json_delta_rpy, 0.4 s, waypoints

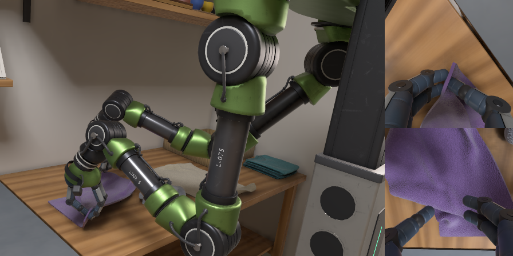R 623 142 107, 4 0 -100, -100 -7 -4, 39, tips 0 -29 145, 12 27 146, -12 28 146. L 442 281 62, 0 -20 -98, 72 68 -14, 0, tips 0 6 142, 12 -9 145, -12 -12 146. Base. Camera -288 762 533, 63 -74 -23, -73 -67 13

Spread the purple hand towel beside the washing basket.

{"right": {"position": {"x": 0.0, "y": 72.9, "z": -27.4}, "rotation": {"roll": 0.1, "pitch": 1.6, "yaw": 17.6}, "grip": 0.30, "thumb": {"thumb_x": 0.0, "thumb_y": 1.8, "thumb_z": 0.0}, "index": {"index_x": 0.0, "index_y": -0.7, "index_z": 0.0}, "middle": {"middle_x": 0.0, "middle_y": -0.5, "middle_z": 0.0}}, "left": {"position": {"x": 2.6, "y": 6.4, "z": 0.5}, "rotation": {"roll": -4.9, "pitch": 0.6, "yaw": 1.7}, "thumb": {"thumb_x": 0.0, "thumb_y": -16.9, "thumb_z": -8.9}, "index": {"index_x": 0.0, "index_y": 14.8, "index_z": -6.9}, "middle": {"middle_x": 0.0, "middle_y": 18.2, "middle_z": -8.3}}, "base": {"forward": 0.0, "left": 0.1, "turn_left": 0.0}}
